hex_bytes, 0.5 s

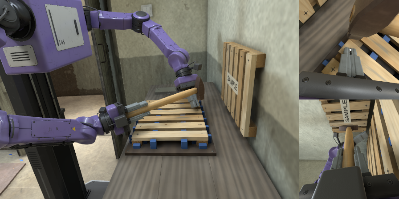R -44 268 602, 92 -11 39, 15 99 -7, 25. L 155 323 721, 21 83 -51, -92 0 -38, 2. Base. Camera 1193, -4 36 93, 100 10 0

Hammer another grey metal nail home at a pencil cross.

800800800800800800FFF80A80482E800800800F62800800800
